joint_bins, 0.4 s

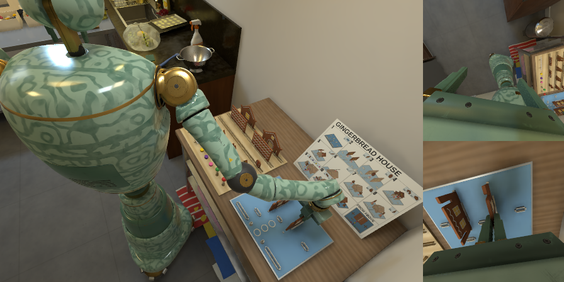R joints -44 33 79 55 81 -98 4, -148 -717 107, 0 0 -100, -86 -50 0, 6. L joints 137 50 -110 117 159 -112 99, 346 223 520, 0 0 -100, 0 -100 0, 110. Torso joints 532. Base. Camera -477 -337 942, 64 0 -77, 4 -100 3

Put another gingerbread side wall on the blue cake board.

133 129 125 117 123 139 119 16 128 128 128 128 128 128 128 255 128 128 128 128
